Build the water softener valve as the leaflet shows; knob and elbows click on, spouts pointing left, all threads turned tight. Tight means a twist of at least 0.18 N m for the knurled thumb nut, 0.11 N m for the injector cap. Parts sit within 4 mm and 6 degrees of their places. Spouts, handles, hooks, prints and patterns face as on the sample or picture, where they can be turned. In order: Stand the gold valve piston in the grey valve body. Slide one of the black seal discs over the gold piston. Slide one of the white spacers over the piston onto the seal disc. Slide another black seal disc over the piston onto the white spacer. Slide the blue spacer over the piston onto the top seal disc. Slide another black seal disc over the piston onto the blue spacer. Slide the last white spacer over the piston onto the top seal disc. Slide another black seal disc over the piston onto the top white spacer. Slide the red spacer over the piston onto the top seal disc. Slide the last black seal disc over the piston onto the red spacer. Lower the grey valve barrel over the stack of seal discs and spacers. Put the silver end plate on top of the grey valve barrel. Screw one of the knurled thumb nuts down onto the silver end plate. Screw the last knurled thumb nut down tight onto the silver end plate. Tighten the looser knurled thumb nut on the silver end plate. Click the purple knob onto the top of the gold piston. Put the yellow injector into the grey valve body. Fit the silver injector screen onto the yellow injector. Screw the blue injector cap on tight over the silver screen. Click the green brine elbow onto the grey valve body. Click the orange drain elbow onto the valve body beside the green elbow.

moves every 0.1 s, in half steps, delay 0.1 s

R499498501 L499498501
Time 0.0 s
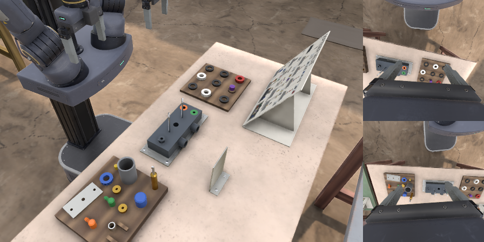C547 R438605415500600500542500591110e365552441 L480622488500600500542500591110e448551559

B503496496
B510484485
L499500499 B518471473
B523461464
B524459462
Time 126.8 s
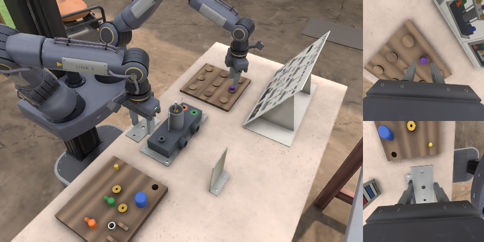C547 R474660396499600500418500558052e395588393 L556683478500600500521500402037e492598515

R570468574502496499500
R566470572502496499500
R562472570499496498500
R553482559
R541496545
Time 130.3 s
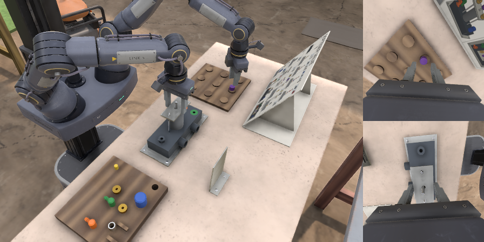C547 R497666420500600500416500554060e422597400 L556683478500600500521500402037e492598515

R497496499
R497480499
R496464498
R489458490500496500500
R479462475500492500500
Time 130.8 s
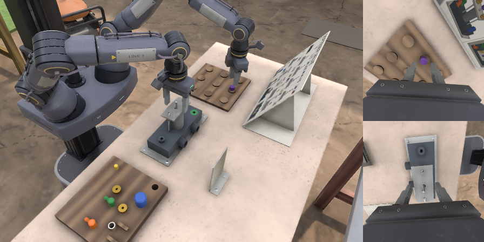C547 R497662420500600500416500554060e421596400 L556683478500600500521500402037e492598515

R462488448500486500500
R448514427500478500480
R440526415500474500500
R440526415500472500500
R437528414500472500500
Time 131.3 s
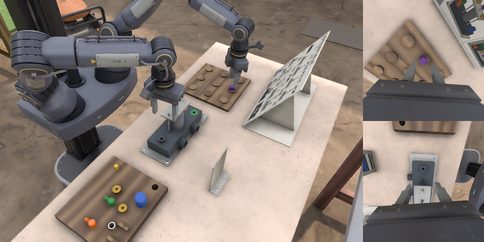C547 R487661405500600500408500540060e410594394 L556683478500600500521500402037e492598515

R439528418500474500500e444504465
R438528416500474500500
R441528417498474501500
R440528415498474501500
R439528418500474500500
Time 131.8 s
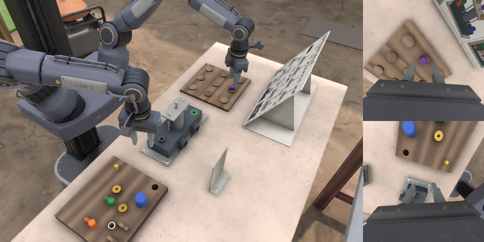C547 R471669382500600500401500516040e394594385 L556683478500600500521500402037e492598515

R439528418500474500500
R443526420500474500500
R451522432500476500500
R462518448499482498500
R476520470497490499500
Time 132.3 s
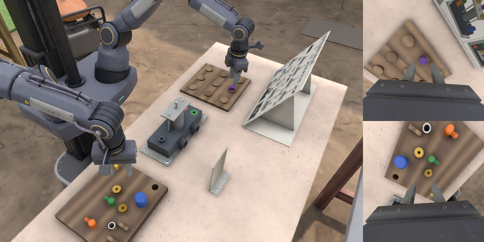C547 R455677359500600500400500490040e382596380 L556682478500600500521500402037e492598515

R487520487498496501500
R496512498
hold
hold
hold
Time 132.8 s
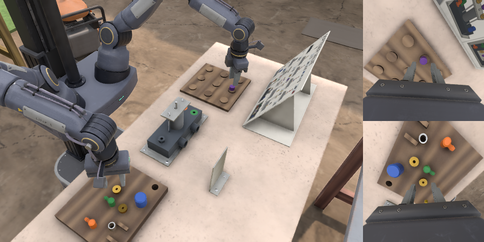C547 R453681356500600500401500487040e382597379 L556683478500600500521500402037e492598515

hold
hold
R501498502
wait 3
R498512501
R498526504
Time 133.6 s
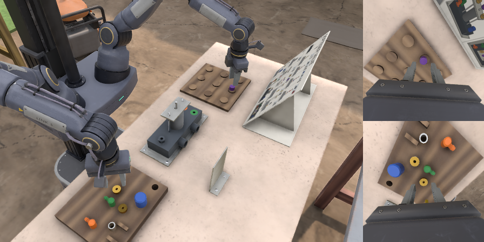C547 R453680356500600499401500487040e382597379 L556682478500600500521500402037e492598515

R498536504e504518483
R498536501
R498530501
R498520501
R498510501
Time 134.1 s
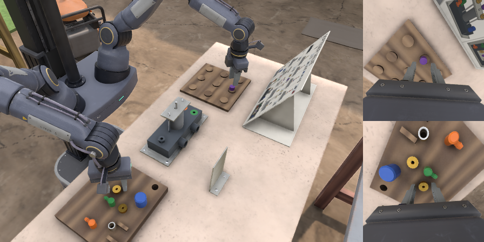C547 R453689356500600500401500487040e383600376 L556682478500600500521500402037e492598515

hold
hold
R498498501500500500473
hold
hold
hold
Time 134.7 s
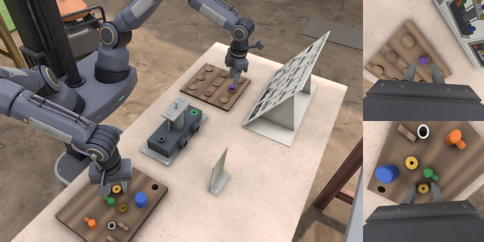C547 R453691356500600500401500487030e383601376 L556682478500600500521500402037e492598515

hold
hold
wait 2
R501480502
R502462503500498500500
R510452520500492500500
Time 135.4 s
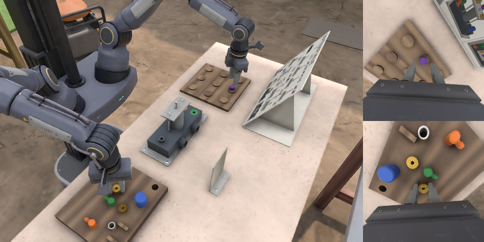C547 R453687356500600500401500487025e383600377 L556682478500600500521500402037e492598515

R522456538500484500500
R538456559500476500500
R549454576500468500500
R553454582500464500500
R555454586500462500500
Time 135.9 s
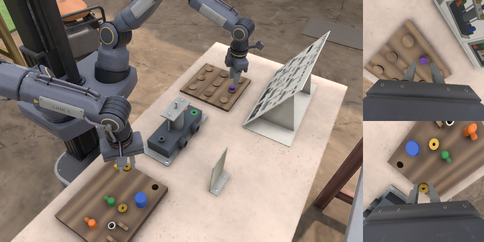C547 R462676370500600499406500467025e386597380 L556683478500600500521500402037e492598515

R555456586500462500500
R553456582502464499500
R553456582502466499500
R554456579500466500500e558512512
R556454583500464500500
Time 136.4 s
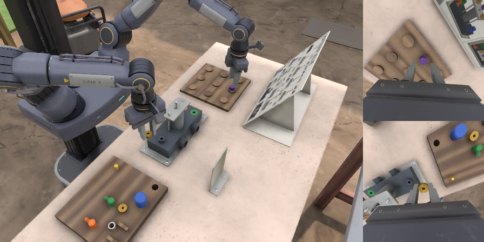C547 R478664392500600500422500437025e398596384 L556683478500600500521500402037e492598515

R553456582500464500500
R554454584500462500500
R554456584500462500500
R552458581500464500500
R548462574502466499500
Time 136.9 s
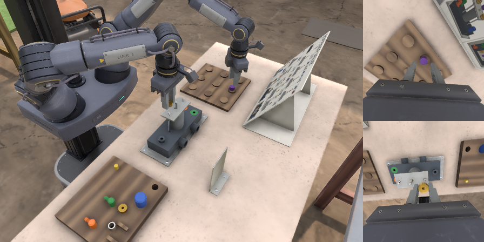C547 R493653415499600500449499414025e416599392 L556683478500600500521500402037e492598515

R539478560502470499500
R529498545499476498500
R521526532499486498500
R511548521
R504548509
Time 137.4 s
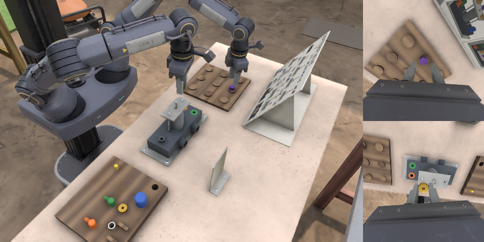C547 R502653428500600499468499405025e429602401 L556683478500600500521500402037e492598515

R499534503e508516487
R497514499
hold
R497498499
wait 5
R496500498
hold
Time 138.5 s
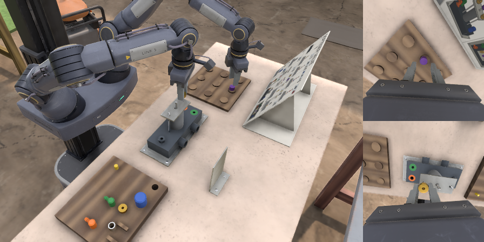C547 R503659429500600500468500405025e430605399 L556683478500600500521500402037e492598515

R497498499
hold
R498500501
R498504501
R498508501
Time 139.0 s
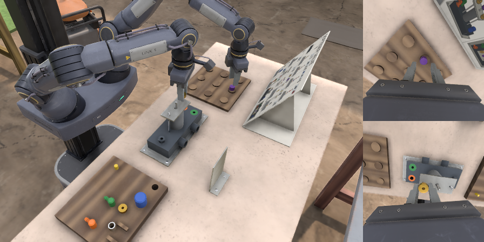C547 R503659429500600500468500405025e430605399 L556683478500600500521500402037e492598515

R497512499
R497514499
R497514499
R497510499
R497504502
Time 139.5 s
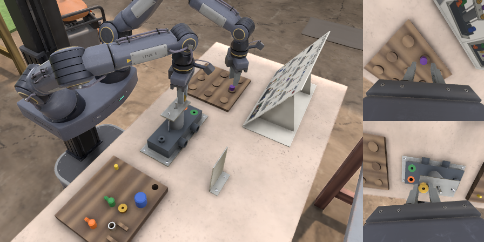C547 R503663429500600500468500405025e430606398 L556683478500600500521500402037e492598515

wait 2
R497502502500544500500
R497502502500590500500
R497502502500608500500
R497502502500610500500
R497502502500610500500
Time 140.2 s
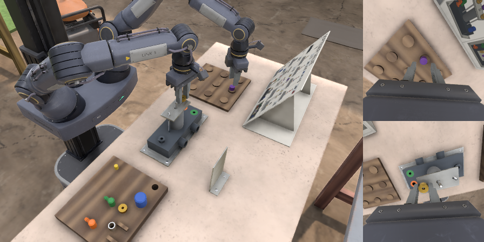C547 R503663429500600500419500442025e429602401 L556683478500600500521500402037e492598515

R497502502500612500500e499490513
R497502502500610500500
R497502502500612500500
R497502502500610500500
R497502502499610498500
